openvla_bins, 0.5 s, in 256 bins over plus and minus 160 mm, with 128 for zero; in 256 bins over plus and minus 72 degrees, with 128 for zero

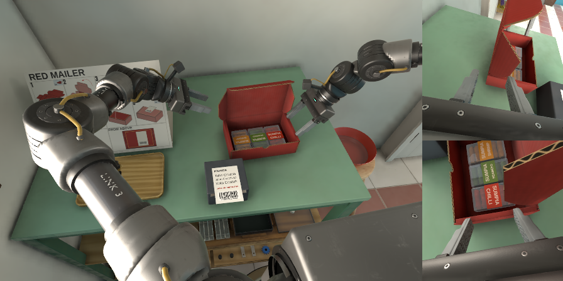R 286 -56 836, -51 60 62, -18 -78 60, 70. L -18 -119 797, 84 19 51, 19 78 -60, 48. Base. Camera 706, -4 -62 -78

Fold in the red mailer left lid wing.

128 128 128 128 128 128 162 166 126 129 129 131 129 111 128 128 128
